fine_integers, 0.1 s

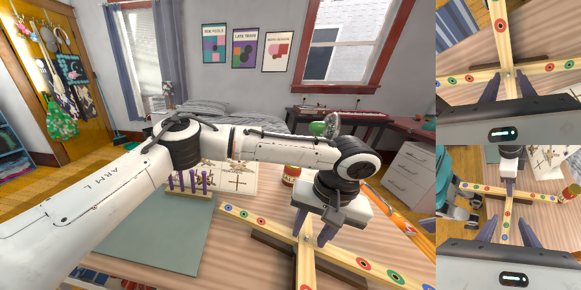R 464 -266 209, 4 57 -82, 100 -6 0, 59. L 474 -81 92, 12 -1 -99, 6 100 0, 47. Base. Camera 154 38 477, 82 37 -43, 41 -91 0
46424,-26635,20944,-19327,-18211,-6139,5918,47358,-8053,9217,840,30240,-31,4678,0,0,0

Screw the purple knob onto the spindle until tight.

46469,-25283,18827,-19327,-18213,-6132,5918,46970,-6709,10905,834,30243,-31,4678,-2,1,0
